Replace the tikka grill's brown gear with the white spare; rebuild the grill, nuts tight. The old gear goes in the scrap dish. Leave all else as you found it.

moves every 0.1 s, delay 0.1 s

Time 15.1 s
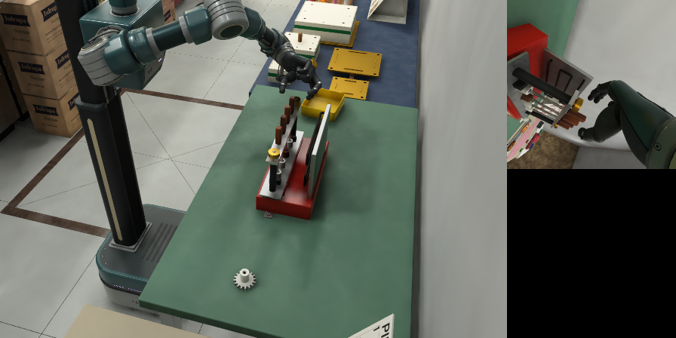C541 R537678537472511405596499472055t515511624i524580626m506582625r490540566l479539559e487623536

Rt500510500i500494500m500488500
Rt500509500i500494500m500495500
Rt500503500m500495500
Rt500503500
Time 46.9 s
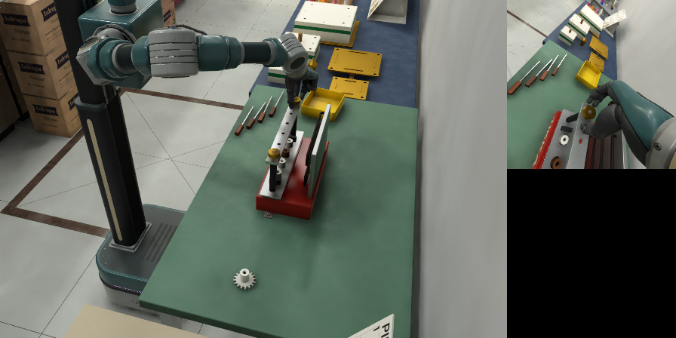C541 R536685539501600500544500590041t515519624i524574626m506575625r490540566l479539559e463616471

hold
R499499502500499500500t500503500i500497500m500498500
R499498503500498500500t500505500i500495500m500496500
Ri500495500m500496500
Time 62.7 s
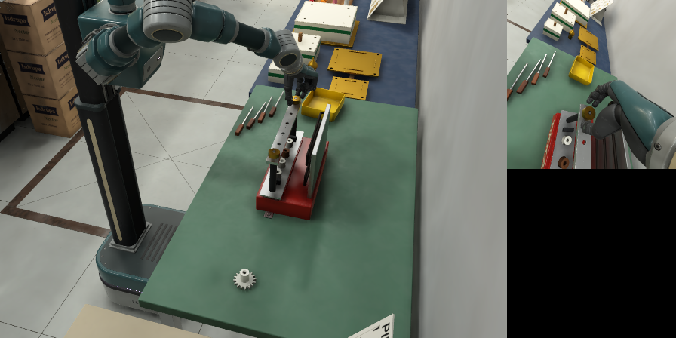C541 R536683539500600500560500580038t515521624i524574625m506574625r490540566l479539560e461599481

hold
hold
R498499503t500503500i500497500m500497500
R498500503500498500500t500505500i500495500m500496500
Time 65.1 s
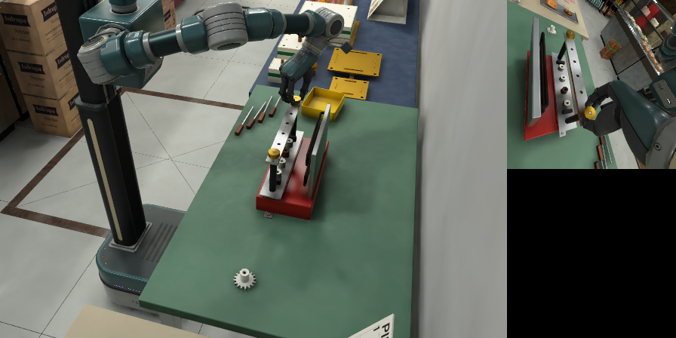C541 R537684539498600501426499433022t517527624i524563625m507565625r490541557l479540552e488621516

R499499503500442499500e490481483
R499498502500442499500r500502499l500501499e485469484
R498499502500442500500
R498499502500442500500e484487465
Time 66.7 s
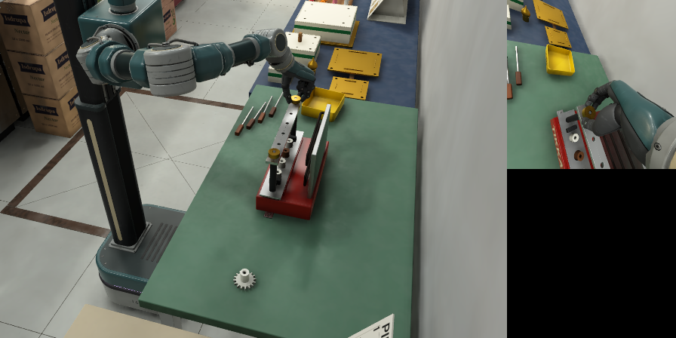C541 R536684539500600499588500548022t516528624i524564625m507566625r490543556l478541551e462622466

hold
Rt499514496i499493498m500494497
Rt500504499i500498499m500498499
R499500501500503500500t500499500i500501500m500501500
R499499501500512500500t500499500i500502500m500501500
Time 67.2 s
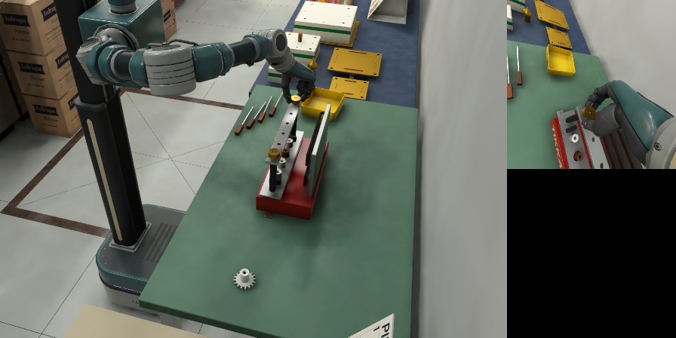C541 R536683539500600499588500547024t516526625i524565626m506566625r490543556l478541551e462622466

R499500502500522500500t500499500i500502500m500502500
R499499502500535500500t500498500i500502500m500503500
R499500503499545500500t500494500i500507500m500506500r500499502l500499501
R499499502499552499500t499494500i499507500r500498504l500499503
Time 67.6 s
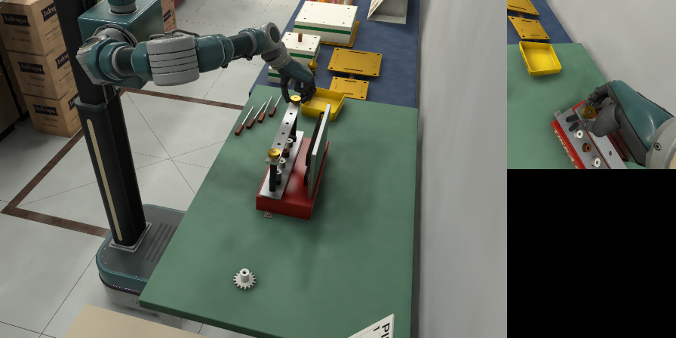C541 R536683539499600499600501502031t516524625i524569626m506570625r490543556l478541551e465616472

R499499502499556499500t499496500r500499503l501498506
R500499501499558500500t499499500i500501500r500499506
R500500501499559500500r500499505
R499501501499559500500r500499505l500500503
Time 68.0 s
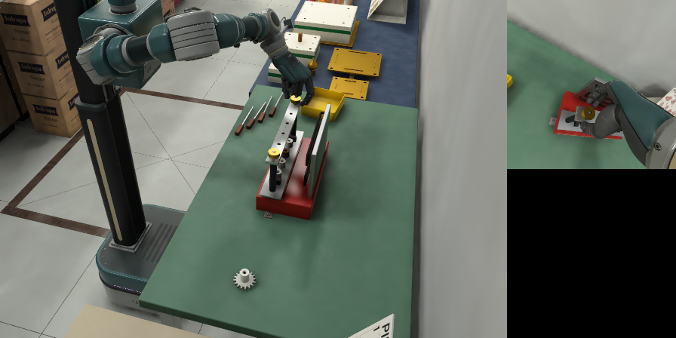C541 R537683539500600500570500429038t515520625i524573626m506573625r490541563l479539557e476612490

R498500501499558501500r500500502
R498500501499558501500r500500502
R498501502499558501500e517513539
R498500502499558500500l501500501
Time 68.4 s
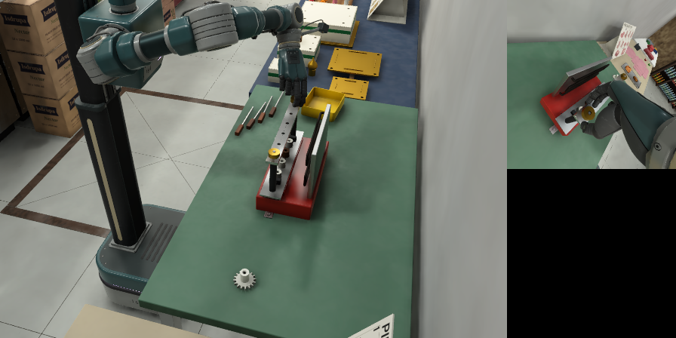C541 R536684539499600500494500400038t515520625i524573626m506573625r490540566l478539559e484617506

R498499501499558500500
R498500500500558500500e510515523
R499501500500558500500e505505524
R499499500499558499500e503503517
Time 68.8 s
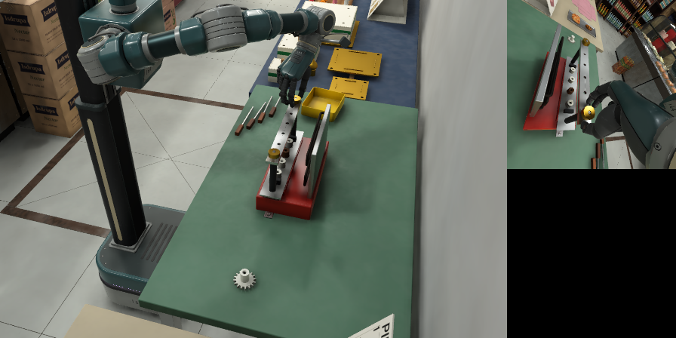C541 R536684539499600500428499431038t515520625i524573626m506573625r490540566l479539560e487622514

R498499501499557499500
R498500501500557500500e503521477
R498501500500558500500e500521462
R498501499500558500500
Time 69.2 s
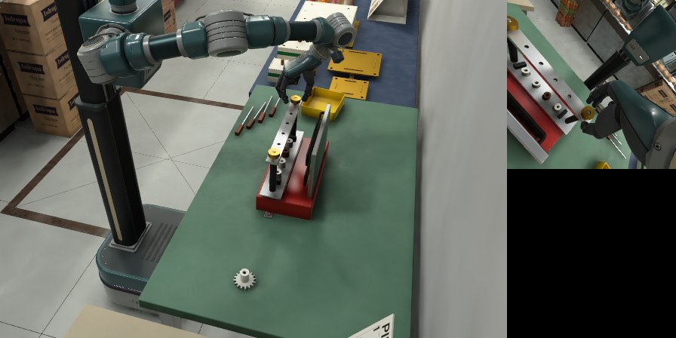C541 R536684539500600500401500517038t515520625i524573626m506573625r490540566l479539560e488627509

R498499500500557499500
R498498501500540499500
R498498502501517500500
hold
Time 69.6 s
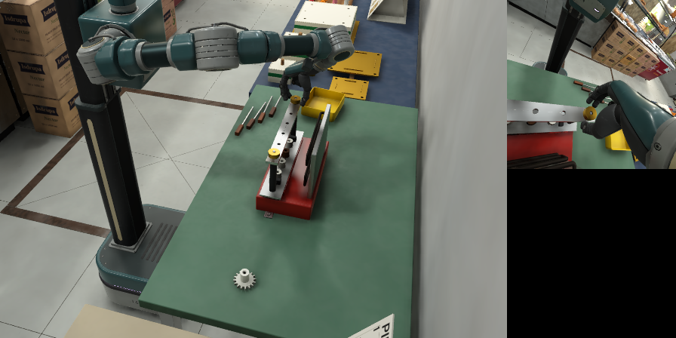C541 R536684538499600500426500567038t515520625i524573626m506573625r490540566l479539560e484625496

hold
hold
R498500500
R499500500t500505500i500494500m500496500
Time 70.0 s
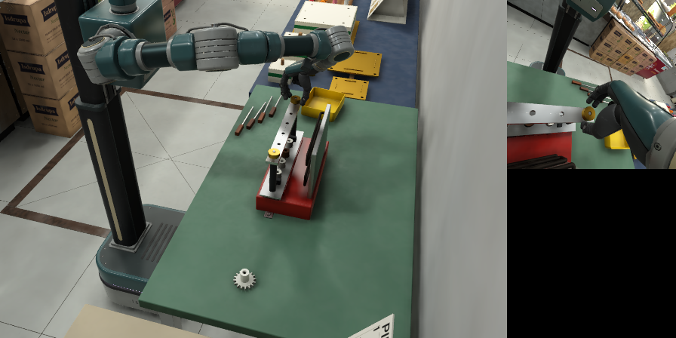C541 R536684539499600501426499567038t515520625i524573626m506573625r490540566l479539560e484625495

R500500500t500506500i500493500m500495500
R500500500499499500500i500493500m500495500
R499500501499498500500t500505500i500493500m500495500
R499500501500495500500t500505500i500493500m500495500
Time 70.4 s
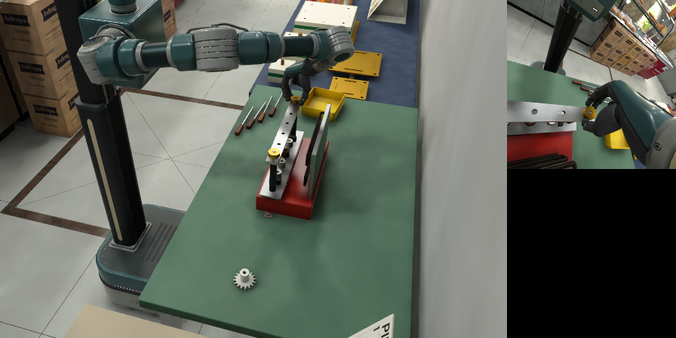C541 R536684538499600500425500566026t515526625i524566626m506568625r490540566l479539560e484626495

R499500501500489500500t499500500m501500500
R500500501500479500500t500507498i499496498m500497498r500500499l500500499
R500500501500468500500t501515496i498493497m500493497r500500497l500500498
R500500502500460500500t502521493i498489496m499490496l500500497
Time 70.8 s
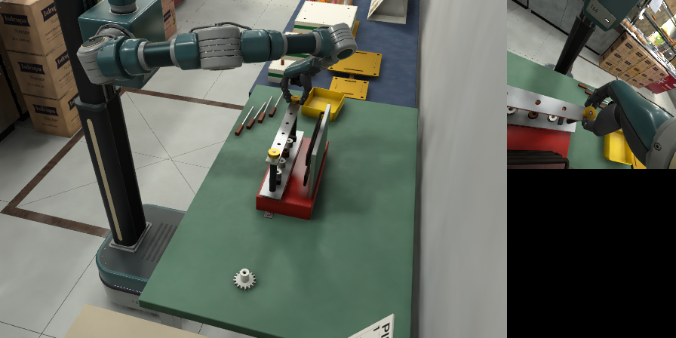C541 R536684538499600500412499548023t515527624i524563626m506567625r490540566l479539559e486627500

R499499502500457500500r500500497e508497537
R499499502500456500500t501519494i498488496m500490496r500500497l501501497e503485539
R499498502500452500500m500490497r500500497e499480536
R499498502500446501500r500500497l501501498e498487521
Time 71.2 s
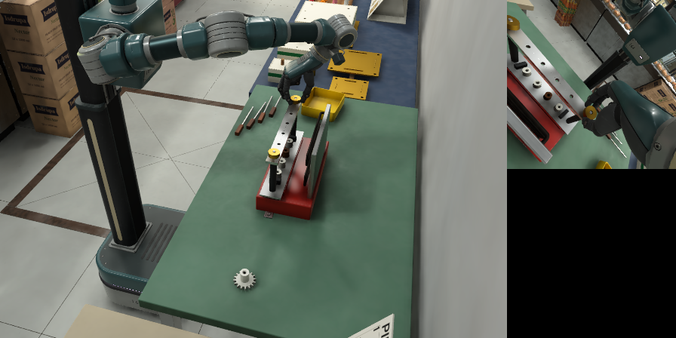C541 R537684538499600500401500488021t516528624i525563626m506566625r490540562l479540555e488625513

R499499502501441501500r500500497l500500498e498495499
R498499503501439501500e499502482
R499498503501439500500r500501497l500500498e495498475
R499498503501438499500e489481478
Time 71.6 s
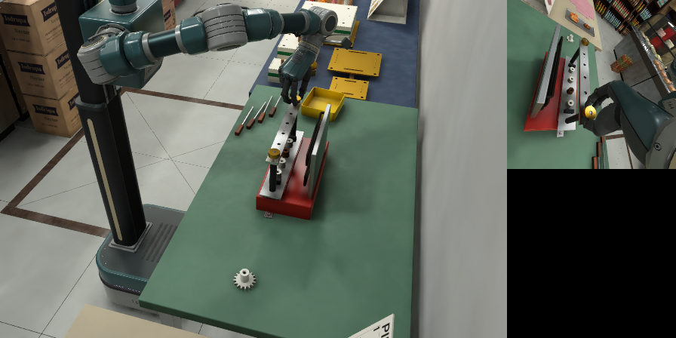C541 R537684539498600500443499418021t517528624i525563626m506565625r490540559l479540553e487621515

R499498503501438499500
R498498503501438500500t499520494r499501499l500501499
R498498503501439500500
R498498503501439500500
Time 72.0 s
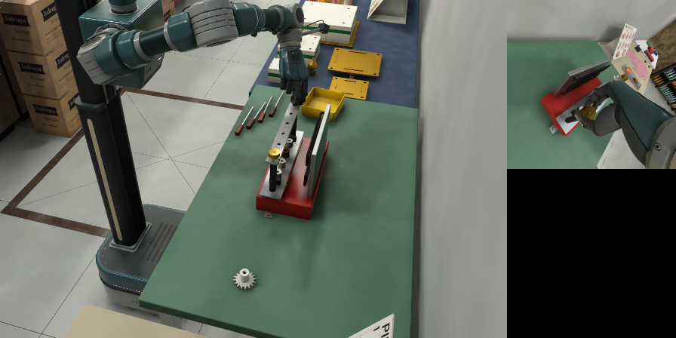C541 R537684539498600499537500407021t516528624i525563626m506566625r490542556l478541551e480612500

R498498502501438500500r500502499l500501499
R498498502502438500500
R498499502502439500500
R498499501502442500500
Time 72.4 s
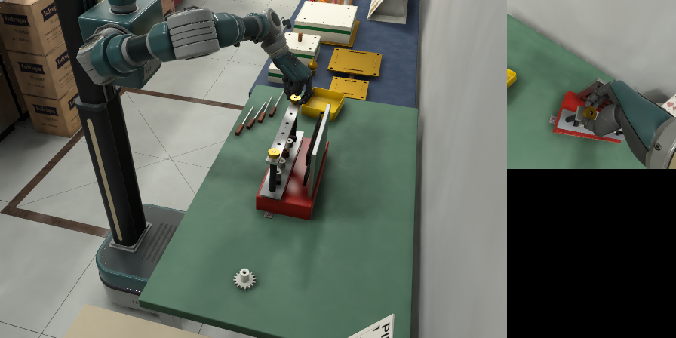C541 R537683539498600498591501460021t514528624i524563625m506566625r490543556l478542551e473612485

R498499501501448500500
R499497501501460499500
R499496500502472499500
R499496500502481500500
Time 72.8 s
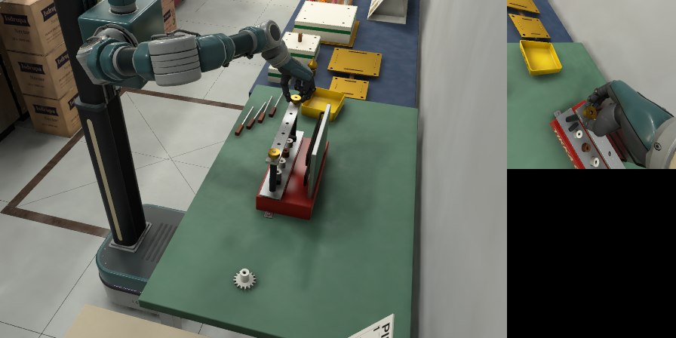C541 R536683539499600498596501529021t514528624i525563625m506566625r490543556l478542550e463620468

R500496501501487500500e496504494
R500497501501493500500
Rt503520494m500490496
hold
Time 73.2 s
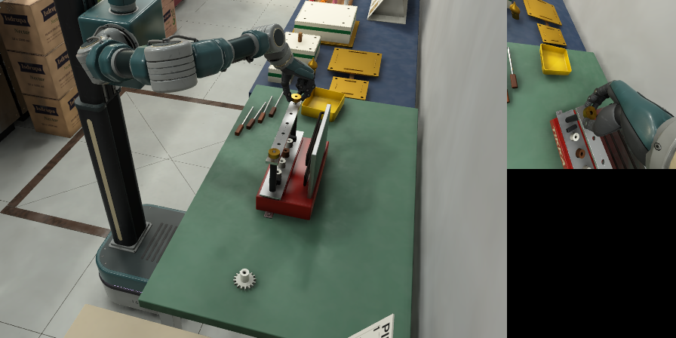C541 R536682539499600498591501541021t514528624i525563625m506566625r490543556l478542550e462621467

hold
R499490502500500500500
R498481502499500500500
R493474503499503500500
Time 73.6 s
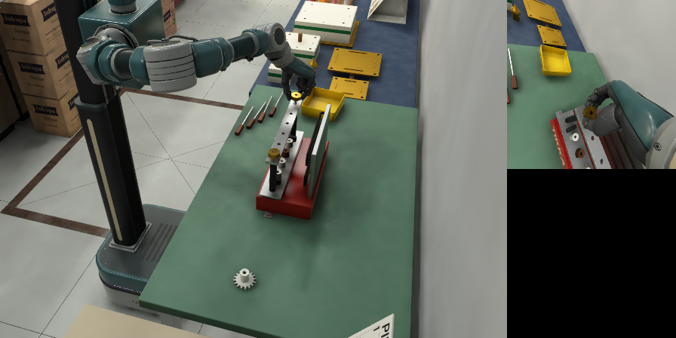C541 R536680539499600499591501541021t515528624i525563625m506566625r490543556l478542550e462620466

R486478504500509500500
R473502506500519500500
R462532506500527500500
R458549507500531500500
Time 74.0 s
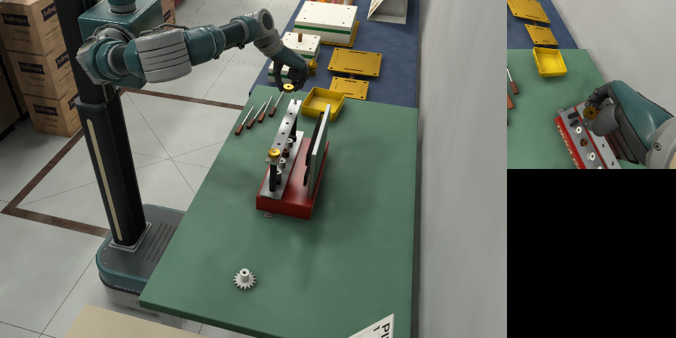C541 R528677540499600499597501523021t515528624i525563625m506566625r490543556l478542550e459615467

R460552506500533500500
R466555504500533500500e528515521
R472558502500533500500e533523524
R479561499500532500500
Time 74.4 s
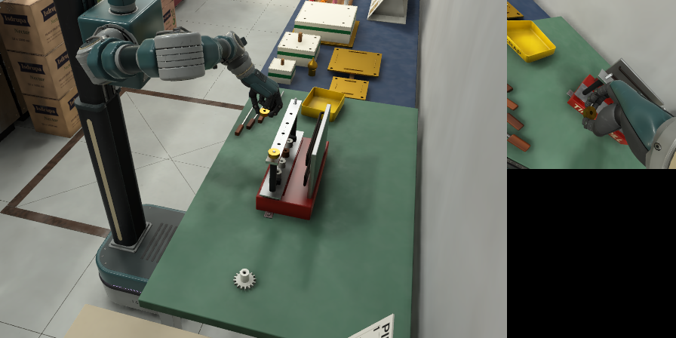C541 R512703542499600500596501471021t515528624i525563625m506566625r490543556l478542550e470621475

R484560497500530500500
R490551497500522500500
R494538499500513499500
R497526500500506499500
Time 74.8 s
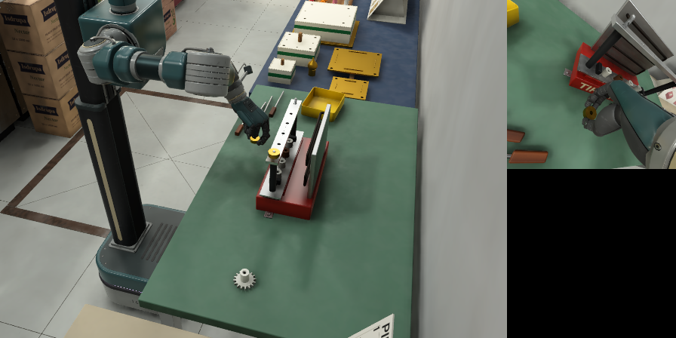C541 R508723540499600500582501443021t515528624i525563625m506566625r490543556l478542550e479634482

R499518501
R500510501
hold
hold
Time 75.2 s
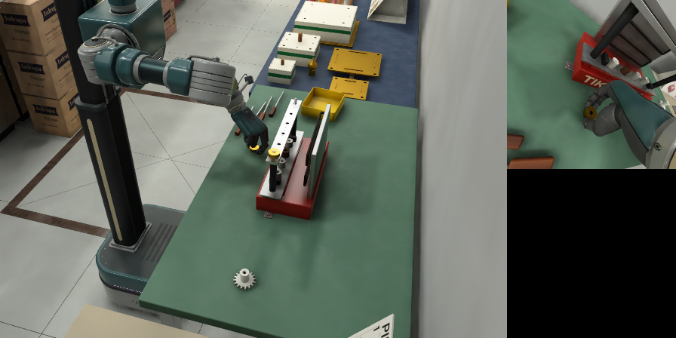C541 R508729540500600500580500441021t515528624i525562625m506566625r490543556l478542550e481640484

hold
hold
hold
R500500500
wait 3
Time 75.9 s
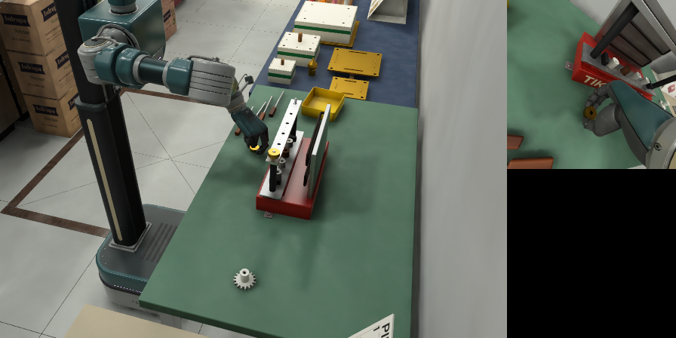C541 R508729540500600500581500441021t515528624i524562625m506566625r490543556l478542550e481640484

Rt501510497i499494498m500495498
R499500501500501500500t500501500i500499500m500499500
Rt500499500i500501500m500501500
R499500501500499500500t500499500i500502500m500502500
Rt500499500i500503500m500503500
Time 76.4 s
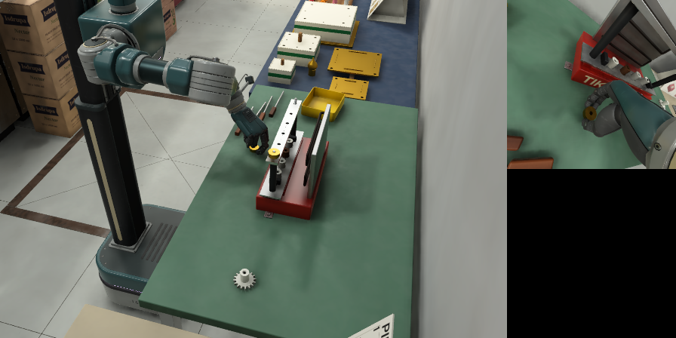C541 R508729540500600501580501440025t515525625i525563626m506567625r490543556l478542550e481640484

R499498501500500500500t500498500i500503500m500503500
R499486501500502500500t500493500i500510500m500508500r500498504l500499503
R499472499500506500500t500494500i499509500m500505500
R499467491500523500500t500496500r500498507l501498506
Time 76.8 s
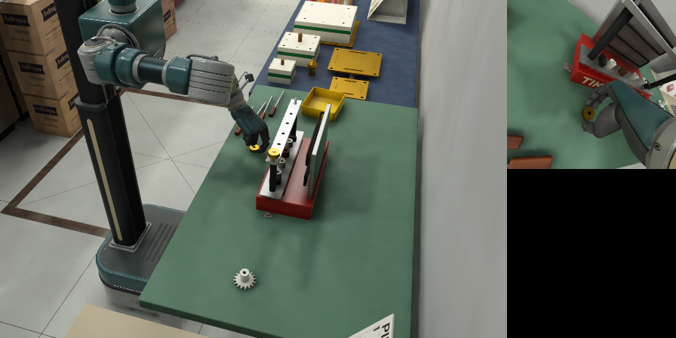C541 R508726540500600501579501439035t515521625i525571626m506573625r490542558l478541552e481639483

R497471484500542500500i499502500r500500504l500499503e501491505
R497476481499552500500r500500504l501498503e503493507
R497478480499555501500r500500502l501499503e502483511
R496479479499556501500r500500502e499476509
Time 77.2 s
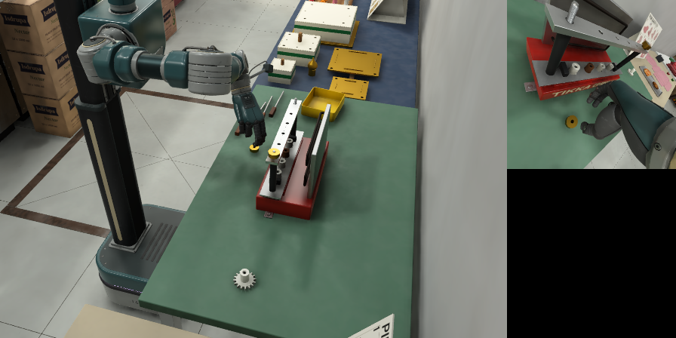C541 R506713532500600501523501403040t515519625i524575626m506574625r490541564l479539557e480632485

R497478479499556500500r500500502e496474506
R497480479499556500500l500500501e494481500
R498480478499556500500r500499501e491490490
R499481477499555501500e489498483
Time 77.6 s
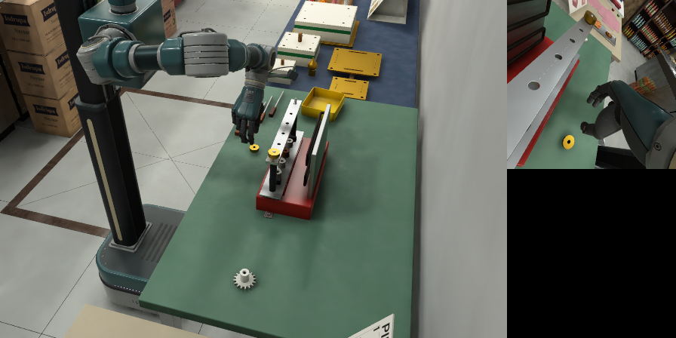C541 R505706524501600501454501411040t515519625i524575626m506574625r490541565l479539559e479624486

R500481478500555500500e487501479
R501482478500555500500e484501476
R501482478500554500500
R502483477500554500500
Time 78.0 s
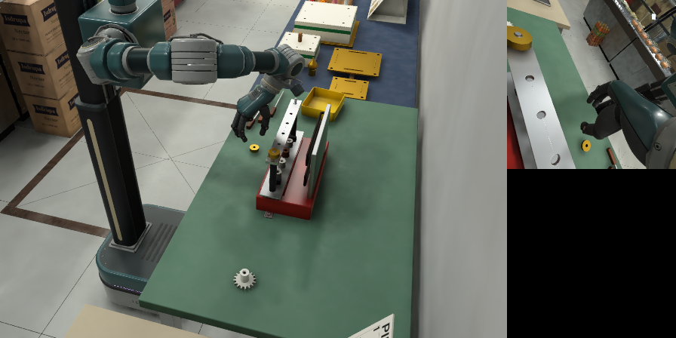C541 R506698514501600500404501471040t515519625i524575626m506574625r490540566l479539559e473623477

R503483477500555500500
R505484477500555500500
R506484477500554500500
R506485477500554500500
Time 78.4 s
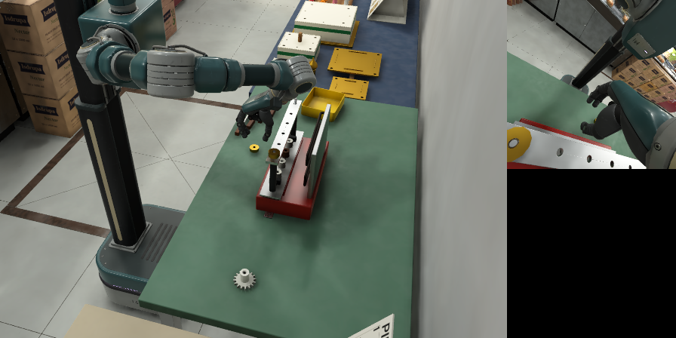C541 R508691504501600500413501548040t515519625i524575626m506574625r490540566l479539559e462624465

R507486477500555500500
R508486476500555500500
R508486476500554499500
R509487477499554499500
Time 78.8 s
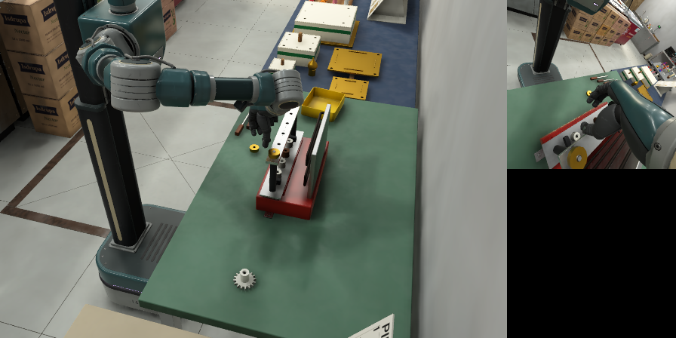C541 R512684492501600500483500599040t515519625i524575626m506574625r490540566l479539559e441624451

R509487478499555499500e457505482
R510487477500555499500e458509484
R510488477500554499500e463506489
R509495480500547499500e472501494
